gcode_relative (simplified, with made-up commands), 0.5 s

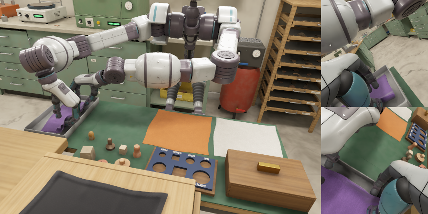R 811 -462 48, -3 -34 -94, 6 94 -34, 24, tips 22 35 153, 30 80 154, 6 80 154. L 661 -453 46, 0 -33 -94, 7 94 -33, 25, tips 22 -35 153, 30 -80 154, 6 -80 155. Camera 1501 22 576, -84 -11 -53, -15 99 3

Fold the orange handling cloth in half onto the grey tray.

T1 G91 G1 X-0.2 Y17.4 Z26.6 A0.5 B-0.2 C0.4 S40.2
T1 M100 (thumb) 0.0 -6.9 0.0
T1 M100 (index) 0.0 7.9 0.0
T1 M100 (middle) 0.0 6.0 -0.3
T2 G91 G1 X0.5 Y18.5 Z27.0 A1.1 B0.1 C0.1 S39.5
T2 M100 (thumb) 0.0 7.3 0.0
T2 M100 (index) 0.1 -8.0 0.0
T2 M100 (middle) 0.0 -8.3 -0.1
